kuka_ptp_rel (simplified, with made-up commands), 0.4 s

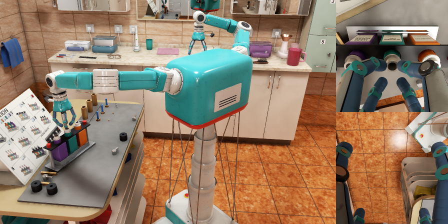R joints 86 77 -54 112 -69 105 149, 390 -300 319, 0 0 -100, 0 100 0, 126, tips 0 -73 123, 72 0 123, 0 72 123, -72 0 123. L joints 92 121 -107 95 -74 80 -35, 258 664 186, -4 -1 -100, 93 -38 -3, 24, tips 0 19 123, 19 0 123, 0 -19 123, -19 0 123. Torso joints 494. Base. Camera -944 1055 868, 68 -56 -47, -64 -77 0

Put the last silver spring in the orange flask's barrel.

R: PTP_REL {A1 0.02, A2 -0.06, A3 -0.02, A4 -0.04, A5 -0.02, A6 0.02, A7 0.01}
L: PTP_REL {A1 0.07, A2 -3.90, A3 4.16, A4 5.71, A5 -0.10, A6 1.38, A7 10.36}
L: GRIP(25.7)
L: SET_middle({middle_x 0.0, middle_y -1.6, middle_z -0.1})
